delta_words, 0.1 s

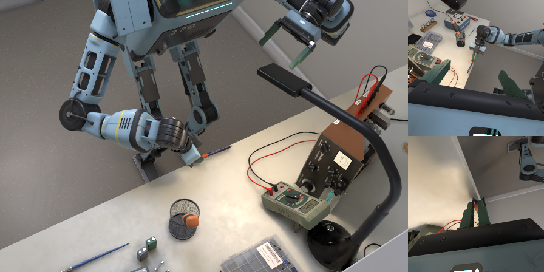R 109 1228 823, 46 86 23, -46 0 89, 11. L 311 931 1000, -64 49 -59, -66 3 75, 110. Camera 1259, 8 80 59, 99 -10 0

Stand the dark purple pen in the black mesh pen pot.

R left 2 up 28 near 8 tipnear 5 ccw 4 tipright 2 close 11
